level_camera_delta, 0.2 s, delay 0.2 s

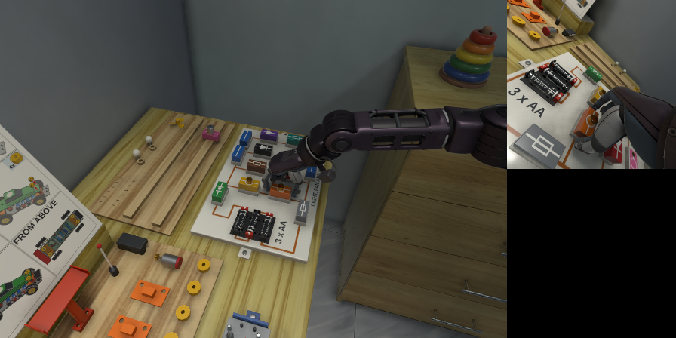R 71 529 475, 0 100 -2, -96 1 27, 34, tips 12 8 104, 12 71 105, 5 38 52, -9 35 47, -18 35 43. Base. Camera 568, 1 70 72, 100 -2 0

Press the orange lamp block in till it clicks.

R500490500500500500501t500499500i500500500m500498509r500499506l500498505 B500500500
